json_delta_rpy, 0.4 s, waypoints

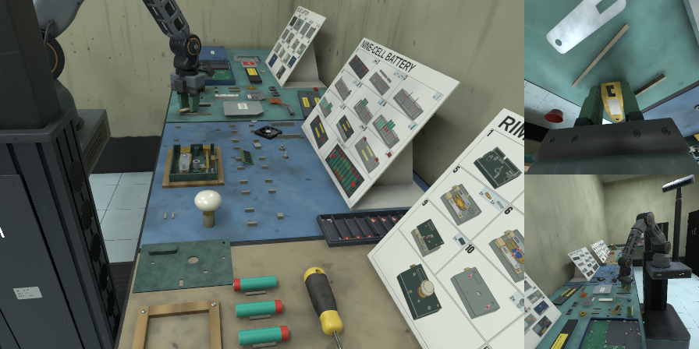R 343 -316 822, -3 0 -100, -57 -82 1, 30. Base. Camera -770 -372 1225, 85 -15 -51, -15 -99 4

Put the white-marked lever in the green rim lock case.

{"arm": {"position": {"x": -49.0, "y": -0.8, "z": 38.3}, "rotation": {"roll": 0.6, "pitch": -0.7, "yaw": 4.3}, "grip": 0.22}, "base": {"forward": 0.2, "left": 0.0, "turn_left": 0.0}}
